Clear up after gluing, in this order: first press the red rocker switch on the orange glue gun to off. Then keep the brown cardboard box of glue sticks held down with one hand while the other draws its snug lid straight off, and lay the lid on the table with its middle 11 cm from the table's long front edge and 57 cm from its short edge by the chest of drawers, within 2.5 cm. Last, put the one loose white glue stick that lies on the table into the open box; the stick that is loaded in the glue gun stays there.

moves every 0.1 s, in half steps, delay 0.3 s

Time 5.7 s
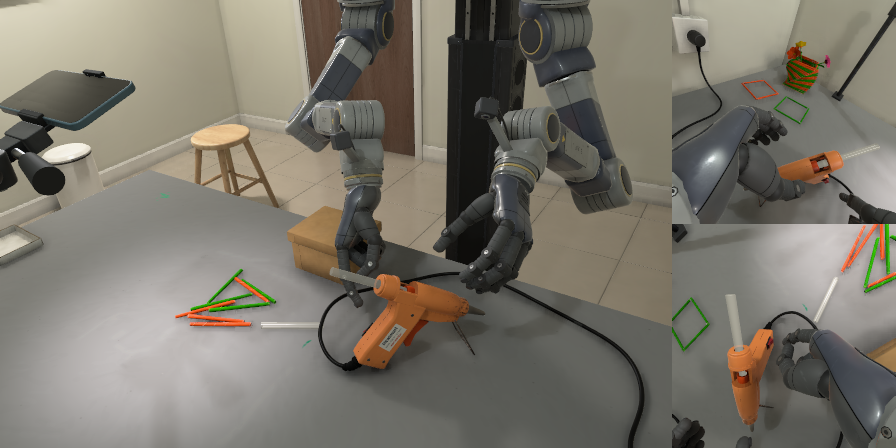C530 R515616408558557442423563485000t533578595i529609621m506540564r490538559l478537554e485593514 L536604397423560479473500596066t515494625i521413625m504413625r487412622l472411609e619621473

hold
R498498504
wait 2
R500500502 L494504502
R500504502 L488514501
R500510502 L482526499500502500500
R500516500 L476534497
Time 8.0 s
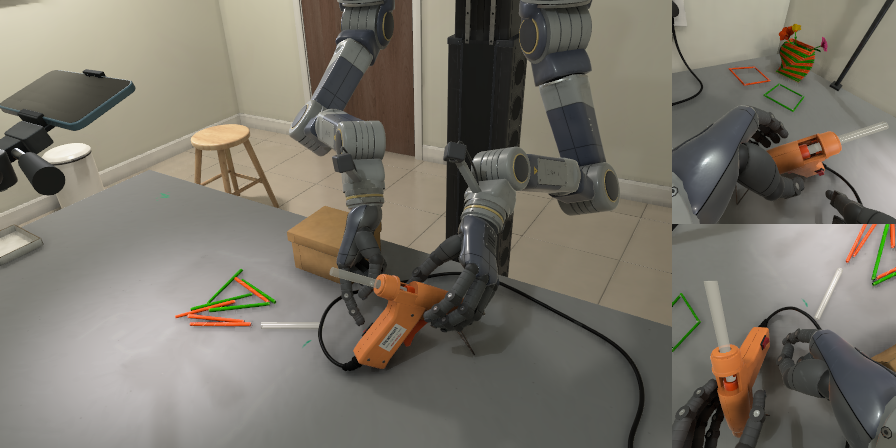C530 R515624407558557442423563485000t533578595i529609621m506540564r490538559l478537554e486595515 L525618394423560479474500597048t515485625i521423626m504422625r487422622l473421609e614623474

Lt500493500i500511500m500512500r500512500l500512500
Lt500493498i500504499m500501499r500505500l500505500
Lt502482495i500507497m500501498r500502499
Lt503470490i499511495m500502497r500501499
Li499513495m500504498r500504499l501502500
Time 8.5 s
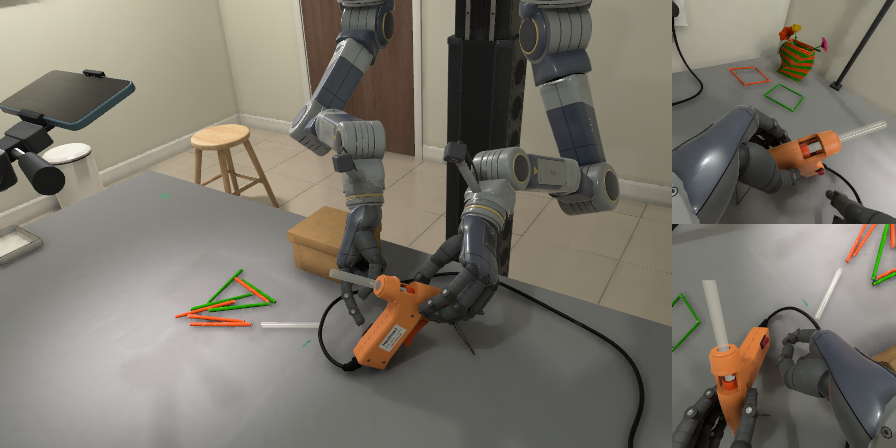C530 R515624407558557442423563485000t533578595i529609621m506540564r490538559l478537554e486595515 L525618394423560479474500597027t515479625i521436626m504437626r487437622l472436609e614623474

Lt502473491i499517495m500508498r501504499
Lt501475492i500519495l501503499
Lr501505499
Lt501474491i500518494r500504499
hold
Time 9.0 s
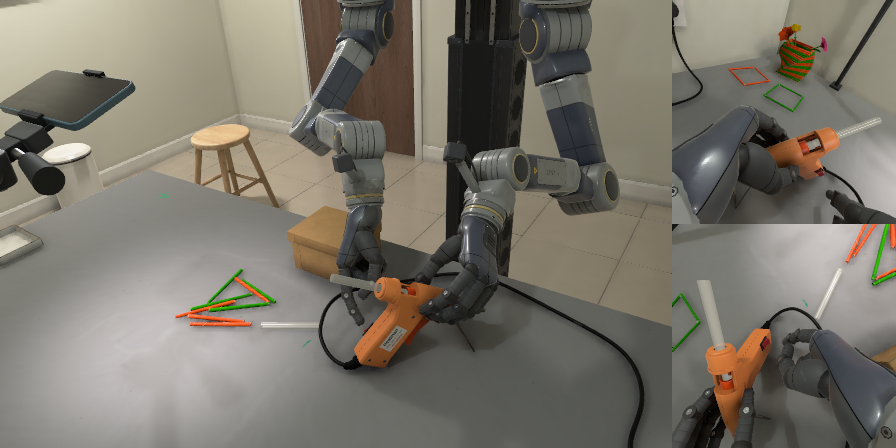C530 R515624407558557442423563485000t533578595i529609621m506540564r490538559l478537554e486595515 L525618394423560479474500597024t516474624i521434626m504436625r488437622l472436610e614623474

R502496498
R505494490
R507492482
R507490478 Lt500473491l500501500
R509492477
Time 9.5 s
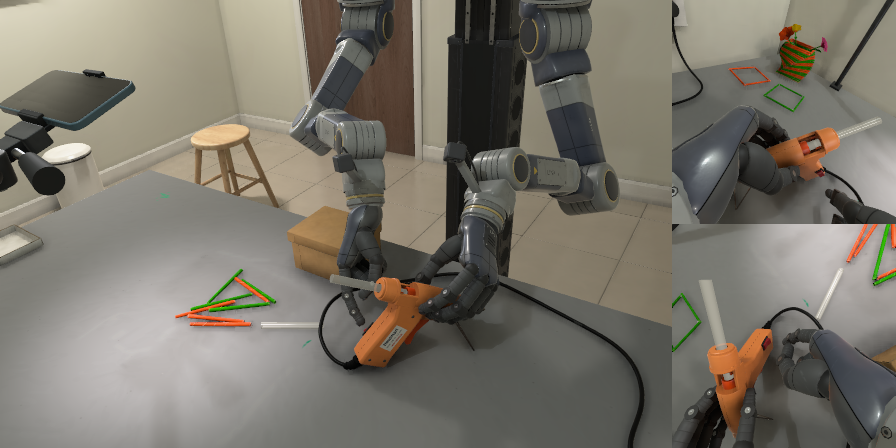C530 R515623406558557442424563485000t533578595i529609621m506540564r490538559l478537554e487594514 L525618394423560479474500597024t516474624i521434626m504436625r487438622l473436609e614623474

R507496482
R503496486
R503496488
hold
R500498504
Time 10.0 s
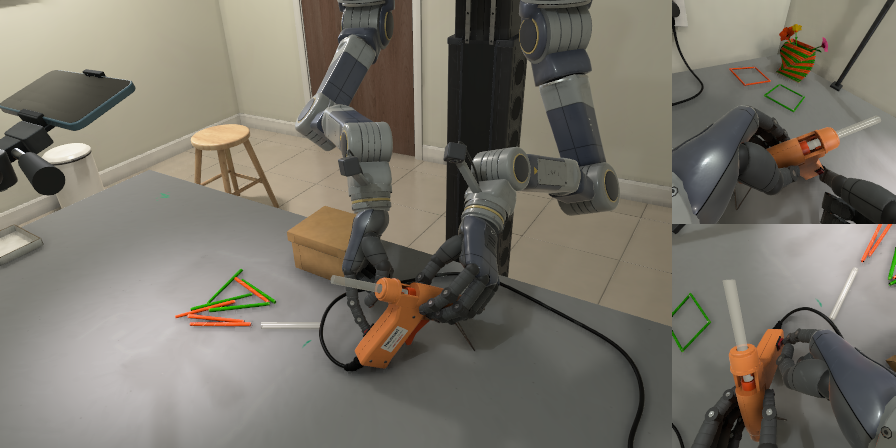C530 R517622400558558442423563486000t533578595i528610621m506540564r490538559l478537554e491590509 L525618394423560479473500596024t516474624i521434626m503436625r487438622l472436609e614623474

R497498520i502498501
R494498532
R492498535i502498501e475516521 Lt499474491m501506498
R494500528i500500501
R497500516i499500500
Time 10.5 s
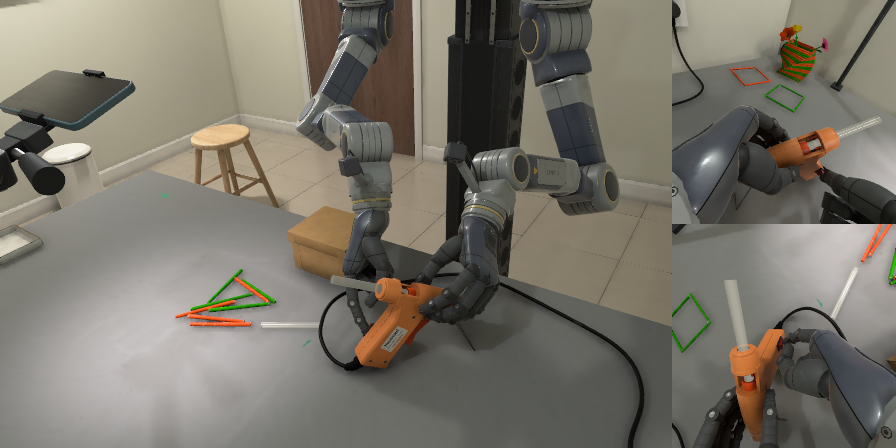C530 R517622402558557442423563485000t533578595i529610621m506540564r490538559l478537554e490592511 L525618394423560479474500596024t516474624i521434626m503436625r487438622l472436609e614623474

hold
hold
hold
R498484506498496502500 L502496502t499480494i499513496m500504498
R495470512494494504500 Lt499493499i500505499m500502500r500501500l500501500
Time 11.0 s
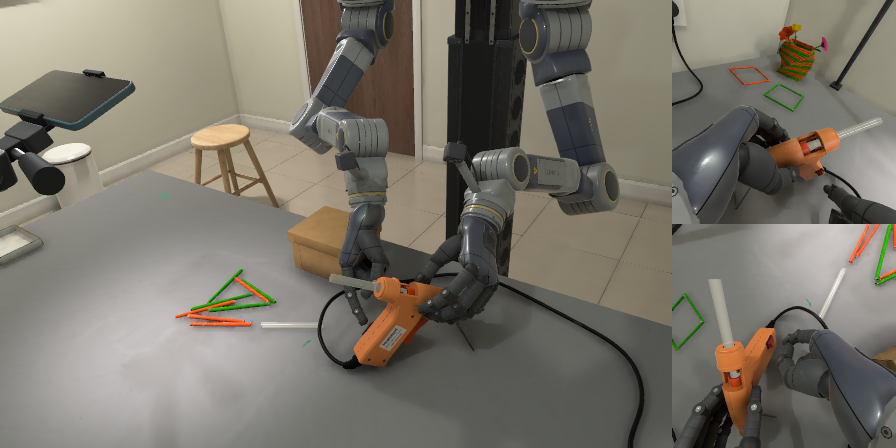C530 R516622406558557442423563485000t533578595i529609622m506540564r490538559l478537554e487594513 L525618394423560479474500597024t516474624i521434626m504436625r487438622l472436609e614623474

R488460527490490509500 L502494504t500501500i500499500m500499500r500499500l500499500
R478458543489486511500 L502494504t500502500i500498500m500498500r500498500l500497500
R462466562485482513500 L502496504t500502500i500496500m500496500r500496500l500496500
R450478577483480515500e448538577 Lt500503500i500496500m500496500r500495500l500495500
R443488587483478515500e451542591 L502496504t500511500i500488500m500486500r500488500l500487500
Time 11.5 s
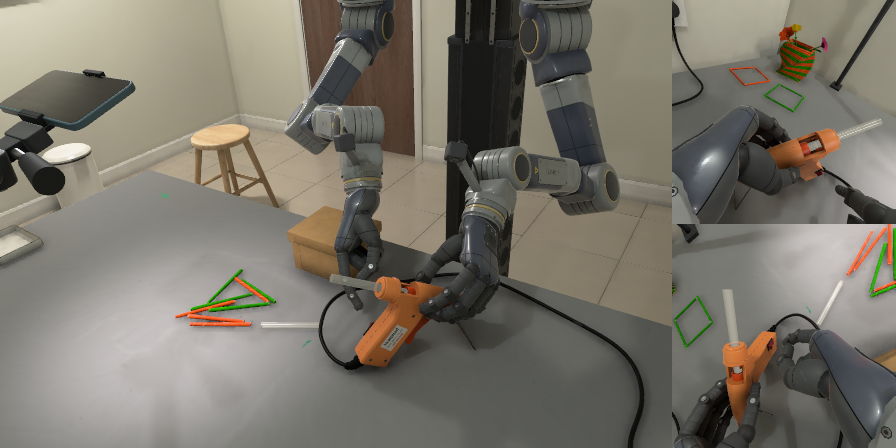C530 R513615411559557443421557476000t533578595i529609621m506540564r490538559l478537554e482595518 L525618394423560479474500597028t516477624i521433626m504435625r487436622l472435609e614623474

R441494592483478515500e462546600 Lt500517500i500482500m500481500r500481500l499479500
R439498594483478515500e476546606 L502492502t500514500i500486500r500483500l500482500
R439498594485478515500e488542607 L504482504t500499500i500501500m501500500r500497500l500498499
R439496592483478515500e498538606 L514464505t500502500i500498500m500497500r500495500l501498500e509488483
R439496592483478515500e508536604 L523448509t499510500i500489500m500489500r500488500l500492497e515486477
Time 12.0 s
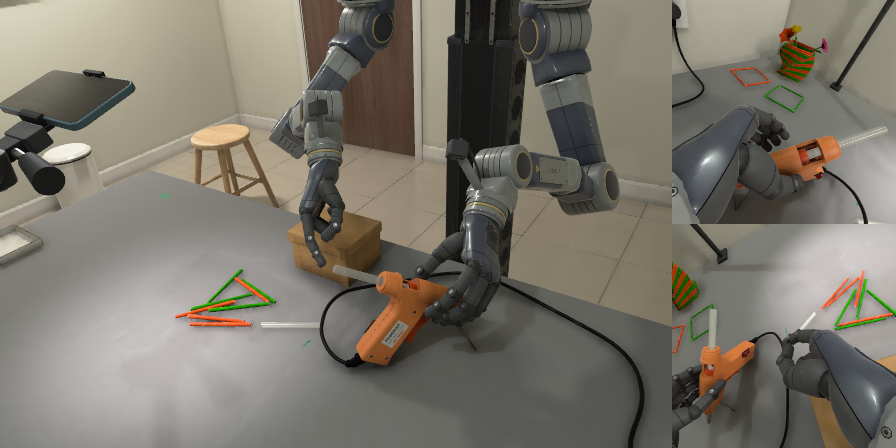C530 R498612434561557445421540453000t533578595i529609621m506540564r490538559l478537554e471608543 L526617395423560479474500597062t516492625i521415626m504416625r487417622l472413610e614623474

R439498592483480515500e518530597 L521442515500504498500t499521499i500482500m500478500r500482499l500484495
R441500590485480515500 L515442521498506494500t500524495i500476495m500476497r500475496l500484492
R449510579485478515500 L498452534497512488500t500522492i500475489m500479493r500476492l499475484
R458524565483478515500 L479466547497518484500t503519489m500482490r500478489
R471540544485480515500 L465478558495524480500t500512492i500486491m500486491
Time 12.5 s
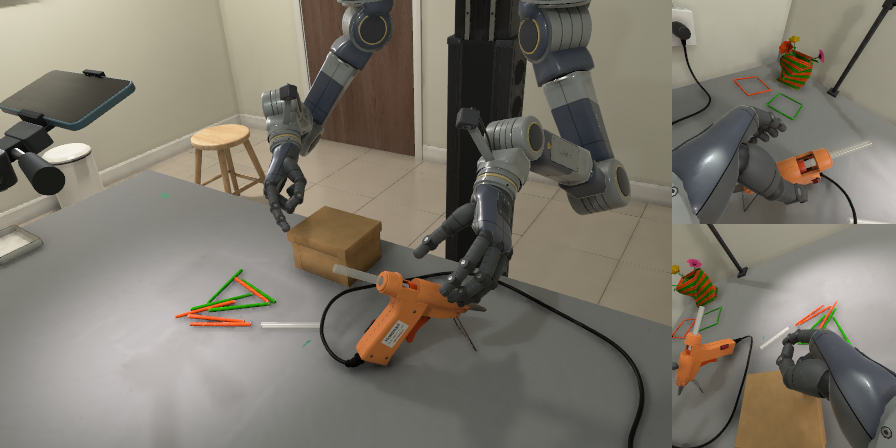C530 R481611458563557448428520434000t533578595i529609621m506540564r490538559l478537554e474617571 L530604398423561480476501597096t515511624i521397625m504397625r487398621l473402606e617619469

R483548525487482515500 L456486565493526478500i500494495l499495495e488474463
R493542510491488511500 L452494567493528476500l499497497e484470459
R500532504494492506500 L450500567495528476500e478470459
R502516502 L450506567495528476500
R500504502 L452512567493528476500
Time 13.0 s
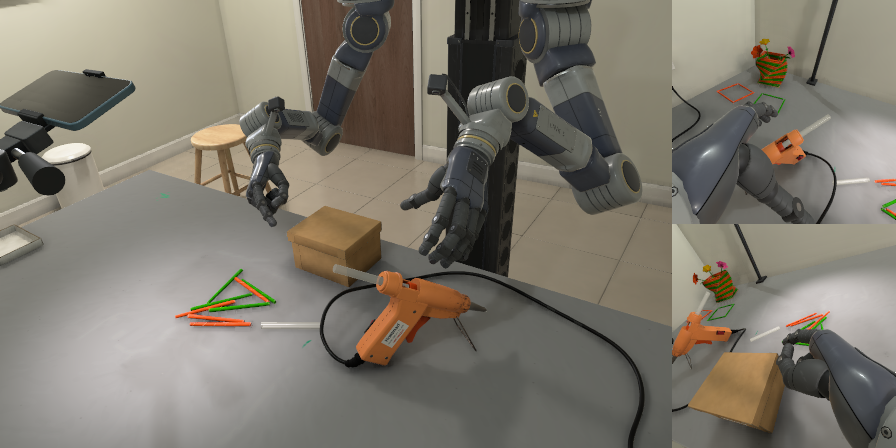C530 R474621469565558451438502421000t533578595i529609621m506540564r490538559l478537554e486623581 L521599413434574492498509600096t515529613i521378614m504376614r487376610l472382592e615613459

R500500502 L452516567495528476500
L452520567495528476500e460472470
L452520567493528476500e456470471
L452520567493528476500e449470477
L452520567495528476500e443470481
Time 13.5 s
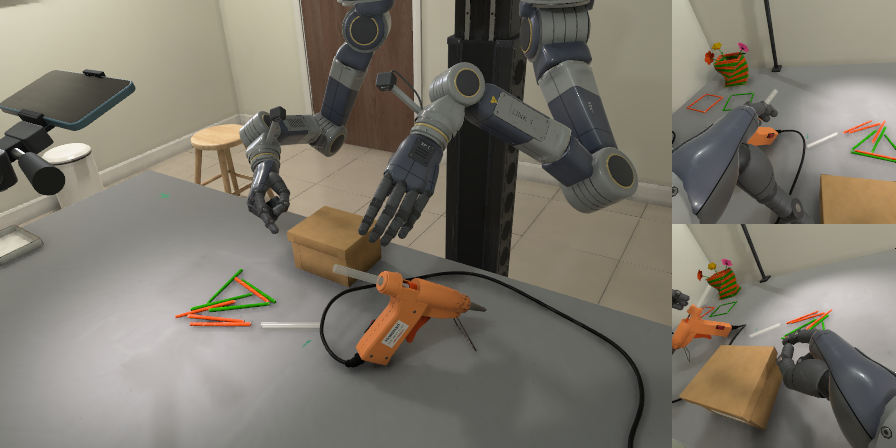C530 R474623469565559451440500420000t533578595i529609621m506540564r490538559l478537554e487624581 L508604432452587503526511596096t515529613i521378613m504376614r487376610l471381590e605606451

L454520567495526476500e439470486
L456520563495524478500e439474490
L461516554495522482500e446476495
L472510540495518486500
L484506527498512492500
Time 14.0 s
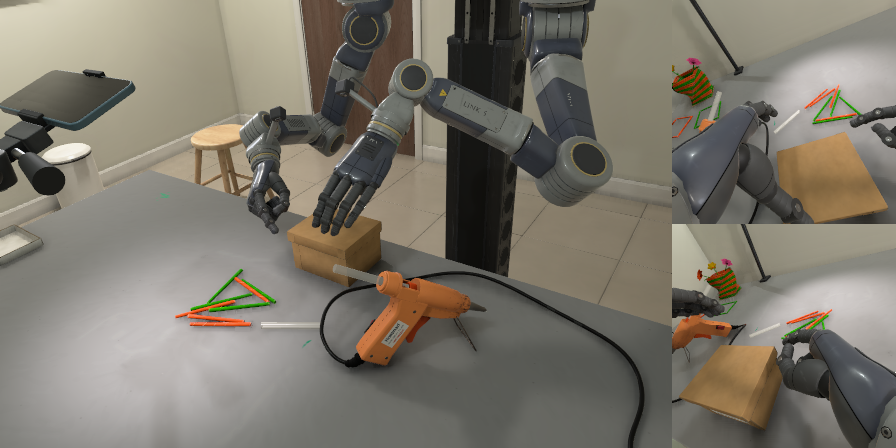C530 R474623469565559451440500420000t533578595i529609621m506540564r490538559l478537554e487624581 L495610449474596507551508585096t515529613i521378613m504376614r487376610l471381590e590598446

L495504514500504496500
L500500504
hold
hold
hold
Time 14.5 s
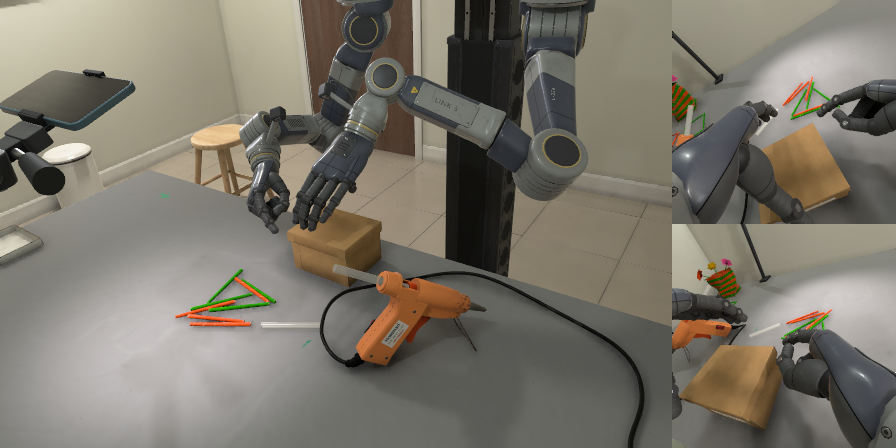C530 R474623469565559451440500420000t533578595i529609621m506540564r490538559l478537554e487623581 L491612456482598507559505580096t515529613i521378613m504376614r487376610l471381590e583595446

hold
L502500500
R504500500
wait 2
R502498500
hold
Rt500498503i500502499m500500501
Rt500480519i498507496m500502514r500499506l500500501
Rt496441532i495514491m499521540r499505531l501497514
Rt487406518i494517488m499560549r496540554l498516544
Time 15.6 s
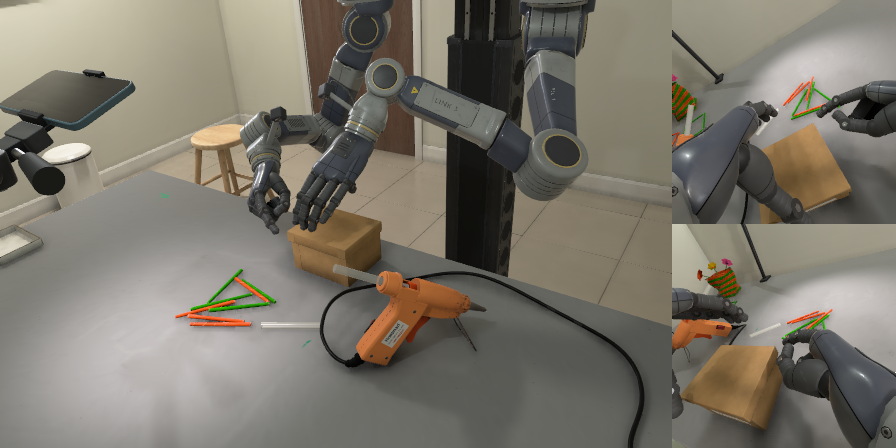C530 R474623468565559451440500420000t533578595i529609621m506540564r490538559l478537554e487624581 L491612455482598507559505580096t515529613i521378613m504376614r487376610l471381590e583596446

Rt484410496i495513489m499580531r496580543l493560546
Rt487439482m499565506r497581516l490586517
Rt498472484m500533494r501551494l494569489
Rt498490491m500515493r502518493l498533479
Rm500508496r501511494l500510489
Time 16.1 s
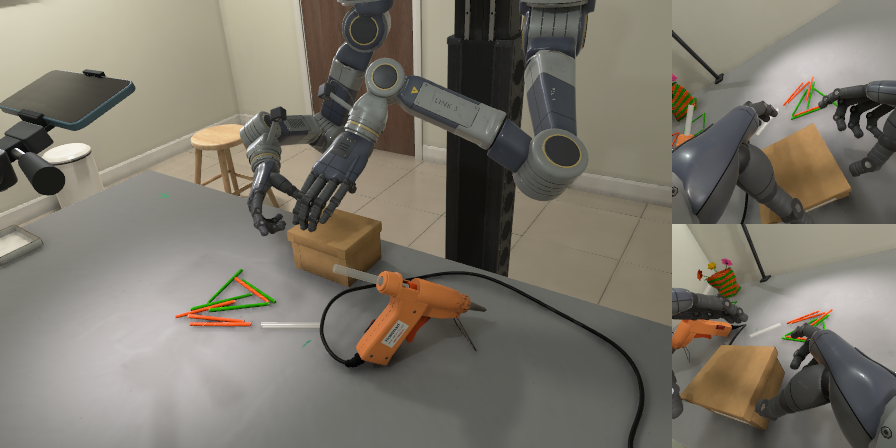C530 R474623468565559451440500420096t519481619i522628608m504606617r486592617l474571606e487624581 L491612455482598507559505580096t515529613i521378613m504376614r487376610l471381590e583596446

Rl500505494
hold
Rt497500499
R504500500t499502502i500500501r500496503l501498502 L502502500
R508504498t500505504i499497503m500498501 L502510500
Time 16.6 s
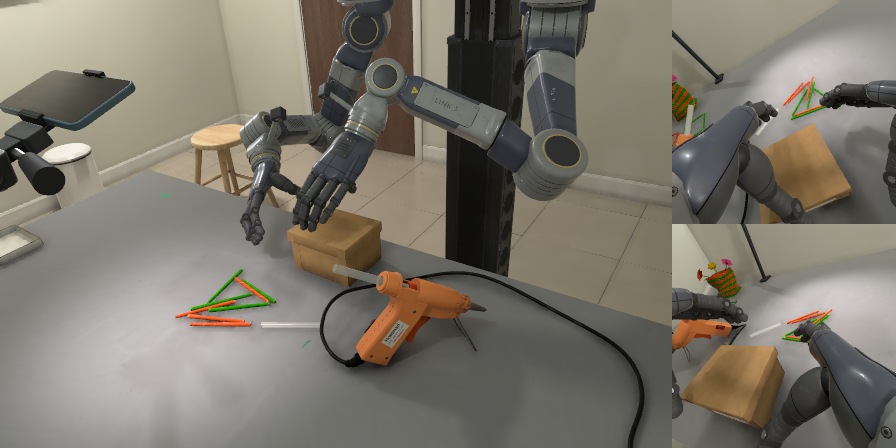C530 R474623468565559451440500420096t516463607i521629607m504630608r488630605l470623586e487624581 L491612455482598507559505580096t515529613i521378613m504376614r487376610l471381590e583596446

R514512491t501503503i500498502m500498502r500497503 L502520502
R521518487t500506503i500496502 L504530502
R527522482t500499499i500499501l500501499 L502534500
R529524480t500501501l500500501e508506494 L502536500
R529524480t500507505i500496503m500497501e506504494 L502532502
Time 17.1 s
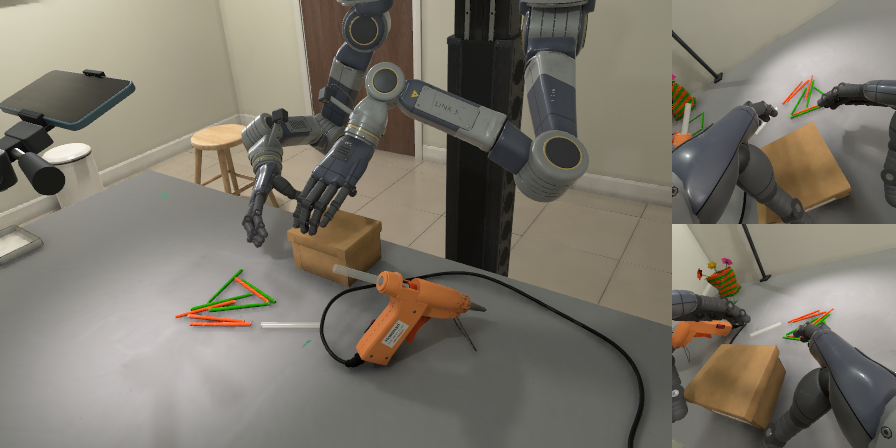C530 R476625467565559451440500420096t515467610i521627609m504629609r488627608l470622587e489624580 L491615455482598507559505580096t515529613i521378613m504376614r487376610l471381590e585598447

R525522485t500501500i500501500m500499500 L502522502
R519516489t500506504i500497502m500497502 L502510500
R514510491t500496498i500501500m500502500l500501499 L502504500
R510504495t500502502i500497501m500500501
Rt500494496i500502499
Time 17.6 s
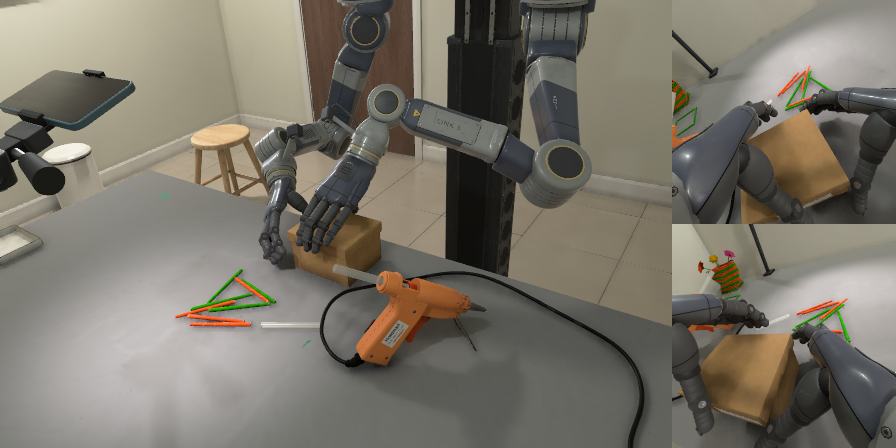C530 R483632462565559452440500420096t515471612i521625611m504627610r488627608l471621588e492626578 L491624455482598507559505580096t515529613i521378613m504376614r487376610l471381590e587602449

R502500500t500496497
Ri500502499 Li500503502m500503502r500501502l501503503
Lt500494505i500511508m500511508r500510507l501511509
Lt500490506i500512508m500512508r500512508l501512509
Lt500491506i500513508m500512508r500513508l500511508
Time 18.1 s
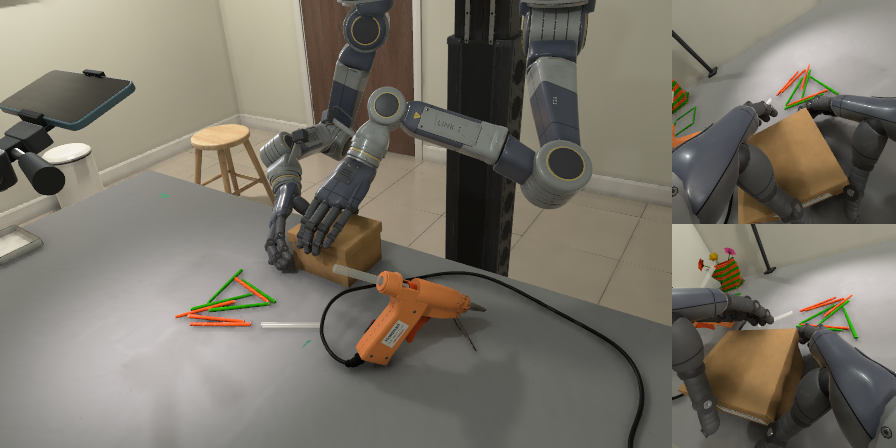C530 R484633461565559451440500420096t515468610i521626611m504627611r488627608l470622587e492626578 L491624455482598507559505580096t515529613i521378614m504376614r487376610l471381590e587602449

Lt500493504i500512506m500512505r500511505l500506504
Lt500503499i500504502m500506502l500501501
Lt500501498i499505501m500499499l500499499
Lt500499499r500501501
Lt500493502i499511503m500505501r500506501
